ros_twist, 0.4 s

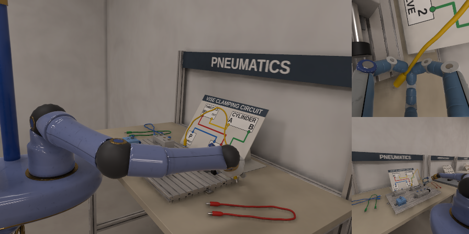R 671 -216 56, 67 55 -49, 74 -53 41, 3, tips 0 -13 133, 7 5 132, -5 5 133. Base. Camera 5 -887 461, 49 84 -23, 87 -50 6

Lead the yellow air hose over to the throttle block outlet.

twist: {linear: {x: 0.003, y: 0.014, z: 0.164}, angular: {x: -0.26, y: -0.18, z: 0.16}}
gripper: {position: 0.000}
thumb: {thumb_x: 0.000, thumb_y: 0.000, thumb_z: 0.000}
index: {index_x: 0.000, index_y: 0.000, index_z: 0.000}
middle: {middle_x: 0.000, middle_y: 0.000, middle_z: 0.000}
cmd_vel: {linear: {x: 0.000, y: 0.000}, angular: {z: 0.000}}
